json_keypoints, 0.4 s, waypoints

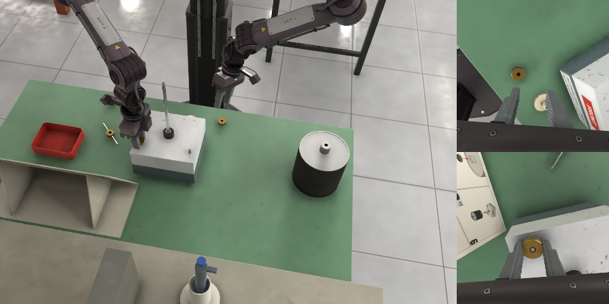R 553 -76 897, 0 1 -100, -99 13 0, 27. L 322 136 874, 21 -16 -96, 82 -50 27, 38. Base. Camera 1376 309 2025, -59 -8 -80, -18 98 4
{"right": {"points": [553.8, -76.3, 1016.8, 576.6, -78.6, 896.7, 530.2, -72.7, 896.9]}, "left": {"points": [295.9, 155.4, 990.0, 345.4, 121.1, 882.2, 297.9, 150.0, 866.7]}, "base": [0.0, 0.0, 0.000]}

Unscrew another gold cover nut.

{"right": {"points": [553.6, -76.5, 1017.2, 566.9, -64.5, 897.1, 540.8, -89.1, 897.2]}, "left": {"points": [296.3, 154.9, 989.9, 345.8, 120.7, 882.1, 298.3, 149.6, 866.6]}, "base": [-0.1, -0.1, 0.000]}
